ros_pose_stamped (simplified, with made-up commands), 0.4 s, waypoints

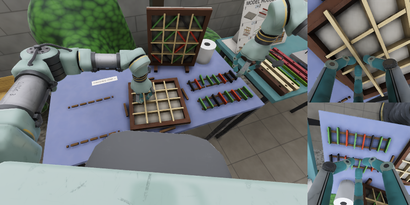R 553 -348 177, 0 0 -100, 0 100 0, 20, tips 0 -18 147, 16 9 146, -16 9 146. L 477 84 40, 0 -3 -100, 20 -98 3, 18, tips 0 20 146, 12 -9 146, -13 -9 146. Base. Camera 97 3 599, 54 4 -84, 7 -100 0
right_pose: {position: {x: 0.5526, y: -0.3483, z: 0.1775}, orientation: {x: 0.000, y: -1.000, z: -0.001, w: 0.001}}
right_gripper: {position: 0.0201}
right_thumb: {thumb_x: 0.0000, thumb_y: -0.0184, thumb_z: 0.1468}
right_index: {index_x: 0.0156, index_y: 0.0087, index_z: 0.1462}
right_middle: {middle_x: -0.0156, middle_y: 0.0087, middle_z: 0.1462}
left_pose: {position: {x: 0.4773, y: 0.0837, z: 0.0395}, orientation: {x: 0.995, y: 0.102, z: 0.000, w: 0.013}}
left_gripper: {position: 0.0179}
left_thumb: {thumb_x: 0.0000, thumb_y: 0.0202, thumb_z: 0.1462}
left_index: {index_x: 0.0121, index_y: -0.0088, index_z: 0.1455}
left_middle: {middle_x: -0.0129, middle_y: -0.0090, middle_z: 0.1456}
base: {forward: 0.0000, left: 0.0000, turn_left: 0.000}

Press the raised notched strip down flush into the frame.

right_gripper: {position: 0.0203}
right_thumb: {thumb_x: 0.0000, thumb_y: -0.0177, thumb_z: 0.1460}
right_index: {index_x: 0.0159, index_y: 0.0090, index_z: 0.1463}
right_middle: {middle_x: -0.0159, middle_y: 0.0090, middle_z: 0.1463}
left_pose: {position: {x: 0.4772, y: 0.0848, z: 0.0436}, orientation: {x: 0.995, y: 0.102, z: 0.000, w: 0.013}}
left_gripper: {position: 0.0248}
left_index: {index_x: 0.0165, index_y: -0.0101, index_z: 0.1465}
left_middle: {middle_x: -0.0188, middle_y: -0.0101, middle_z: 0.1468}
base: {forward: 0.0003, left: 0.0000, turn_left: 0.000}
